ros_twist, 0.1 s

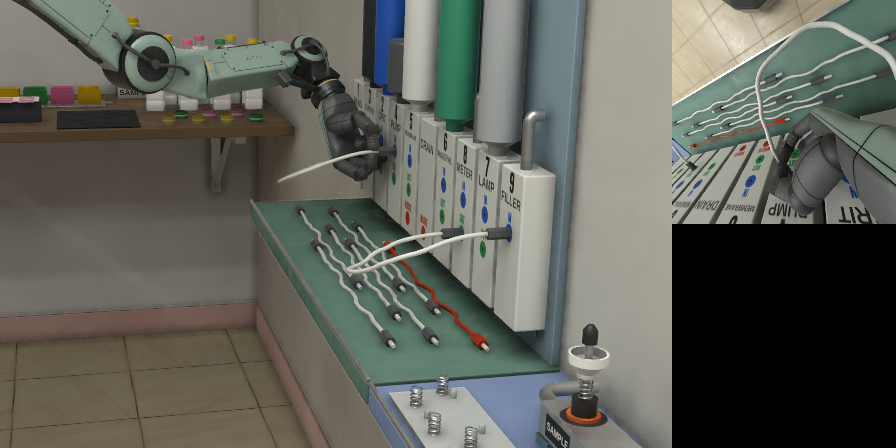R 766 48 158, 44 -89 -8, 1 10 -99, 0, tips 26 40 128, 27 59 129, 8 54 76, -14 51 68. Camera 163 -1747 552, 27 93 -26, 96 -28 2

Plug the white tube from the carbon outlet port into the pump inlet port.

twist: {linear: {x: -0.009, y: 0.001, z: 0.004}, angular: {x: 0.00, y: 0.00, z: 0.00}}
gripper: {position: 0.003}
thumb: {thumb_x: -0.006, thumb_y: -0.030, thumb_z: 0.007}
index: {index_x: -0.010, index_y: 0.076, index_z: 0.008}
middle: {middle_x: 0.000, middle_y: 0.008, middle_z: 0.026}
ring: {ring_x: 0.000, ring_y: -0.002, ring_z: 0.023}
